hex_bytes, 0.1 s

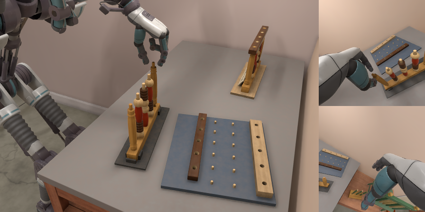R -195 115 422, 0 100 0, 89 0 -46, 119, tips 21 -14 152, 30 130 154, 6 130 155. L -22 401 847, 2 100 1, -97 2 26, 15, tips 21 -33 153, 23 -83 155, 9 -54 83. Base. Camera 627, 0 57 82, 100 0 0

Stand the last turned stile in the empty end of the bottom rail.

8008008008008008000008008008008008008008008008008048467B1800800800DC2800800800800800800800800800800800800
